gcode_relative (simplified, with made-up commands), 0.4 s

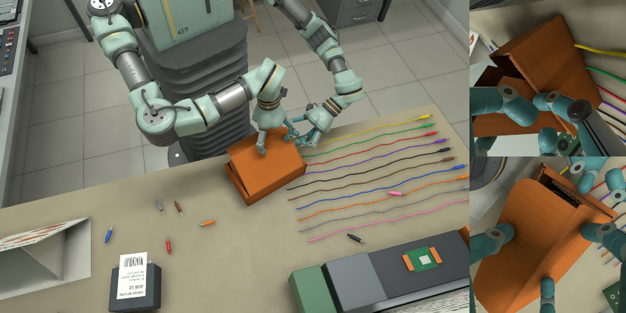R 470 38 148, 13 0 -99, 99 -1 13, 80, tips 0 -48 147, 42 24 147, -42 24 147. L 492 118 72, 3 -82 -57, 2 57 -82, 15, tips 0 -9 141, 16 -10 108, -16 -9 108. Base. Camera 875 -270 944, -45 20 -87, 51 86 -7

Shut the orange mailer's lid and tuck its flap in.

T1 G91 G1 X16.1 Y0.4 Z-13.8 A0.0 B-4.2 C0.0 S79.1
T1 M100 (middle) 0.8 0.1 -1.1
T2 G91 G1 X-0.1 Y-0.2 Z-1.4 A0.0 B0.0 C0.0 S14.4
T2 M100 (thumb) 0.0 1.3 0.7
